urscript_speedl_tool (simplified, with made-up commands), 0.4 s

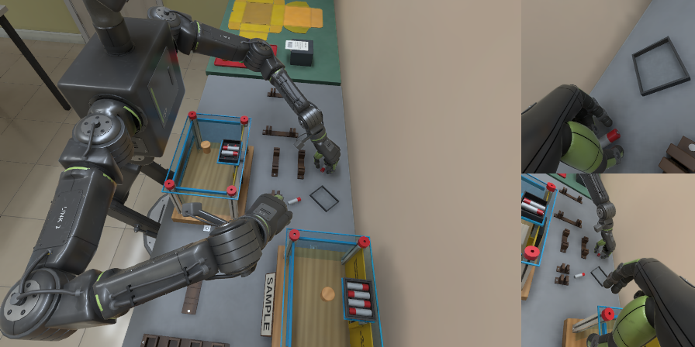R 21 581 249, 4 100 8, 50 -9 86, 64, tips 15 7 124, 23 86 125, 7 86 125, -10 40 66, -21 39 60. L 263 877 605, 0 100 0, -83 0 56, 16, tips 15 -26 124, 15 -69 126, 7 -43 75, -10 -40 66, -22 -39 60. Base. Camera 892, 2 83 55, 100 -3 0

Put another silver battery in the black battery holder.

right: speedl(in_tool([-0.001, 0.000, 0.001, 0.00, 0.00, 0.00]), a=5)
right: rq_move(84)
right: set_thumb([0.000, 0.000, 0.000])
right: set_index([0.000, 0.000, 0.000])
right: set_middle([0.000, 0.000, 0.000])
right: set_ring([0.000, 0.000, 0.000])
right: set_little([0.000, 0.000, 0.000])
left: speedl(in_tool([-0.001, -0.002, 0.000, 0.00, 0.00, 0.00]), a=5)
left: rq_move(227)
left: set_thumb([-0.002, -0.009, 0.000])
left: set_index([0.001, 0.010, 0.000])
left: set_middle([0.000, 0.000, 0.000])
left: set_ring([0.000, 0.000, 0.000])
left: set_little([0.000, 0.000, 0.000])
set_base([0.000, 0.000, 0.000])
